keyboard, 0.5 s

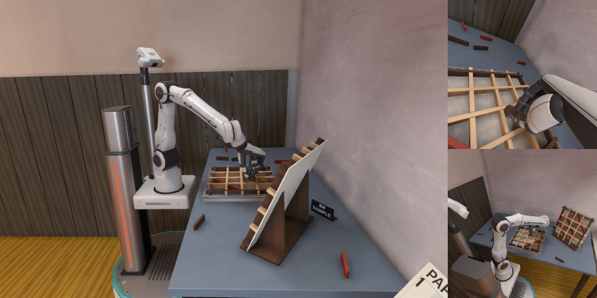R 111 480 1138, 2 100 9, 73 -7 68, 5, tips 21 54 176, 33 80 178, 9 80 177, -14 60 80, -31 60 72. Base. Camera 554, -1 29 96, 100 3 0

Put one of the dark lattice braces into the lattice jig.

> a1 f8 i1 e2 j1 x5
